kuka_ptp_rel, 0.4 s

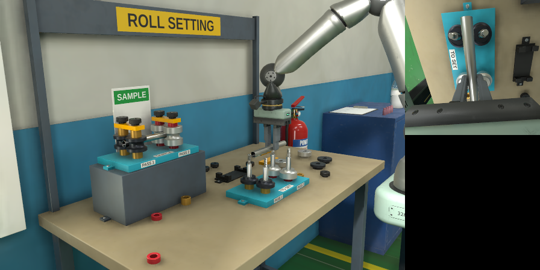R joints 99 16 28 117 -10 50 -66, 153 -409 996, 0 0 -100, 0 -100 0, 18. Torso joints 519. Base. Camera 1135 193 1272, -72 -66 -20, -67 74 -3

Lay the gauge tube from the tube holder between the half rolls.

PTP_REL {A1 -1.14, A2 6.00, A3 -0.78, A4 2.99, A5 -5.27, A6 -7.98, A7 4.62}
GRIP(0.0)
